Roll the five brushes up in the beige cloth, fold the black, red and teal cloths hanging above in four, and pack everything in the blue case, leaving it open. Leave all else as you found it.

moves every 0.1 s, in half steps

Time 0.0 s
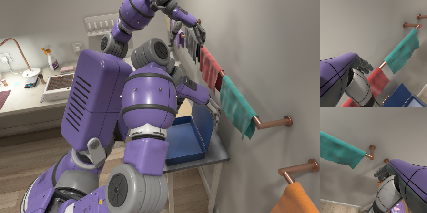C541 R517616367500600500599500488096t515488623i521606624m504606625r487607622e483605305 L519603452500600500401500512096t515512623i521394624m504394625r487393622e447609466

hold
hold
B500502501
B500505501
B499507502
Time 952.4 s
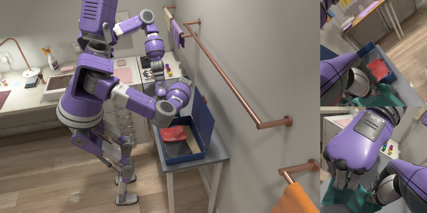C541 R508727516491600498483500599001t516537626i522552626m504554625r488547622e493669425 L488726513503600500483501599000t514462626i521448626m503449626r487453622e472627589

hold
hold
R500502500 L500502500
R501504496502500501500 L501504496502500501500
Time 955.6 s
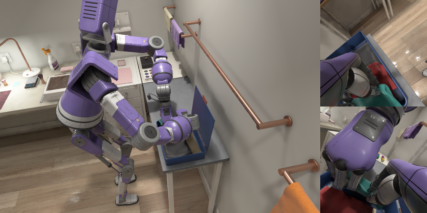C541 R513741486485594532484466593001t516537625i522552626m504554625r488547622e475680405 L493741483497594534484466593000t514462626i521448626m503449626r487453622e485655555

hold
hold
hold
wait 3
R501500498 L501502498
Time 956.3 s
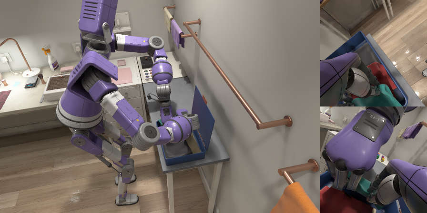C541 R513741486485594532484466593001t516537625i522552626m504554625r488547622e475680405 L493741483497594534484466593000t514462626i521448626m503449626r487453622e485655556

R500502494 L500502494
R502502488 L502502490
R504504484 L504504484
R505504481 L505506481
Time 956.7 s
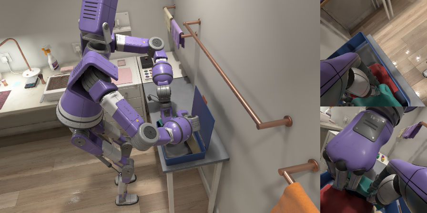C541 R513742484485594532484466593001t516537625i522552626m504554625r488547622e474680404 L494742480497594534484466593000t514462626i521448626m503449626r487453622e485655554

R504506478 L504506476
R504506476 L504506476
R504506476 L504506476
R506506477 L504506476
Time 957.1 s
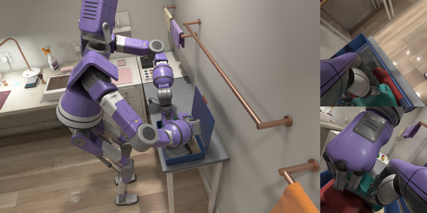C541 R514743479485594532484466593001t516537625i522552626m504554625r488547622e473679403 L495743476497594534484466593000t515462626i521448626m503449626r487453622e485657549

R506506477 L504506476e497516480
R506508477 L506506477e495522483
R504508478 L504508478e495524485
R503508480 L503508480e493524485
